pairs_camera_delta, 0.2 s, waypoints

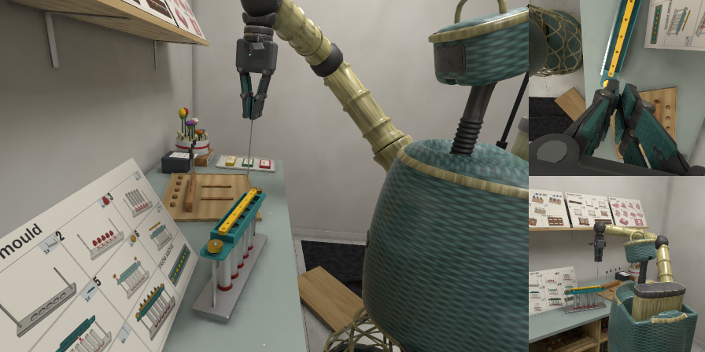R -27 -154 663, -9 93 36, -96 -18 22, 8. Base. Camera 474, 8 -93 -35

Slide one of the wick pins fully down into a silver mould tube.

position x=+8 y=+15 z=-6 rotation rx=-0.5 ry=-0.1 rz=-0.7 grip=-8 | base forward=+0 left=+0 turn_left=+0.0
